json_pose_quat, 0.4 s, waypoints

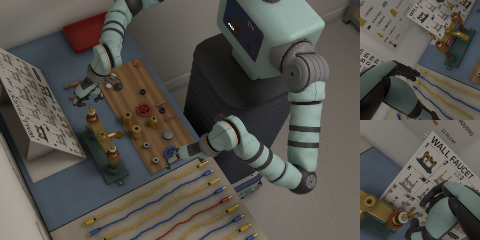R 564 -68 216, -15 6 -99, 97 -16 -16, 16, tips 14 20 91, 14 59 92, 5 37 62. L 410 254 245, 0 0 -100, -94 34 0, 81, tips 13 10 103, 18 -89 104, 3 -90 105. Base. Camera 813 695 1458, -32 -40 -86, -86 50 9
{"right": {"position": [0.564, -0.068, 0.216], "rotation": [0.072, -0.761, -0.644, 0.036], "gripper": 0.016, "thumb": [0.014, 0.020, 0.091], "index": [0.014, 0.059, 0.092], "middle": [0.005, 0.037, 0.062]}, "left": {"position": [0.410, 0.254, 0.245], "rotation": [0.001, 0.574, -0.819, -0.001], "gripper": 0.081, "thumb": [0.013, 0.010, 0.103], "index": [0.018, -0.089, 0.104], "middle": [0.003, -0.090, 0.105]}, "base": [0.000, 0.000, 0.000]}

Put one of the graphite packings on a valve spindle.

{"right": {"position": [0.564, -0.067, 0.248], "rotation": [0.075, -0.760, -0.645, 0.032], "gripper": 0.015, "thumb": [0.014, 0.019, 0.091]}, "left": {"rotation": [0.001, 0.572, -0.820, -0.002]}}
